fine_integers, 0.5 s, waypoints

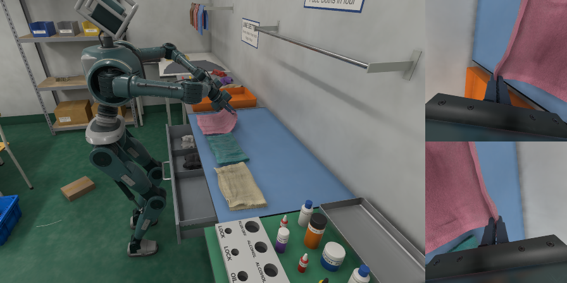R 604 -33 916, 71 0 -71, 71 0 71, 4. L 605 170 920, 71 1 -71, -71 0 -71, 3. Base. Camera 242 -1219 1472, 18 84 -52, 98 -21 0
60419,-3336,91643,17630,17593,7278,431,60545,16951,92000,-17618,17508,-7245,309,0,0,0

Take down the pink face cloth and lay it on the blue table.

51477,-3386,89904,17535,17525,7401,452,51014,16899,90348,-17610,17328,-7454,347,-7,-20,0
